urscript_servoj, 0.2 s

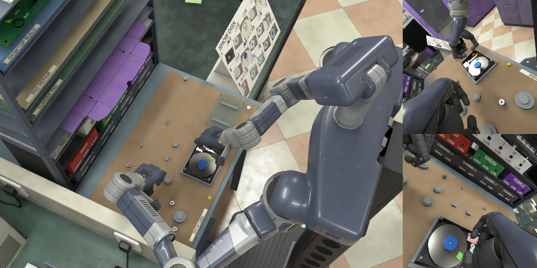R joints 24 29 -91 112 -6 -101 78, 370 -4 955, -1 5 -100, 99 -15 -1, 13, tips 17 27 106, 17 67 107, 6 43 73, -10 40 65, -21 39 59. L joints 53 72 -92 76 109 -77 -82, 468 199 984, -1 0 -100, 17 98 0, 10, tips 17 -29 106, 18 -65 107, 6 -43 74, -10 -40 66, -21 -39 60. Torso joints 692. Base. Camera 129 654 2359, 18 -45 -88, -91 -42 3
servoj([0.4116, 0.5124, -1.5851, 1.9536, -0.1018, -1.7642, 1.3657]) # right
rq_move(220) # right
set_thumb([0.017, 0.027, 0.106]) # right
set_index([0.017, 0.067, 0.107]) # right
set_middle([0.006, 0.043, 0.073]) # right
set_ring([-0.010, 0.040, 0.065]) # right
set_little([-0.021, 0.039, 0.059]) # right
servoj([0.9199, 1.2498, -1.6049, 1.3257, 1.9078, -1.3353, -1.4305]) # left
rq_move(229) # left
set_thumb([0.017, -0.029, 0.106]) # left
set_index([0.018, -0.065, 0.107]) # left
set_middle([0.006, -0.043, 0.074]) # left
set_ring([-0.010, -0.040, 0.066]) # left
set_little([-0.021, -0.039, 0.060]) # left
set_torso([0.692])
set_base([0.000, 0.000, 0.0000])

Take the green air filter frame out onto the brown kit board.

servoj([0.3847, 0.5003, -1.5591, 1.9347, -0.1059, -1.7959, 1.3896]) # right
rq_move(225) # right
set_thumb([0.017, 0.029, 0.107]) # right
set_index([0.017, 0.065, 0.108]) # right
set_middle([0.007, 0.043, 0.075]) # right
set_ring([-0.010, 0.040, 0.066]) # right
set_little([-0.021, 0.039, 0.060]) # right
set_index([0.017, -0.064, 0.107]) # left
set_little([-0.021, -0.039, 0.059]) # left
set_base([0.000, 0.000, 0.0002])
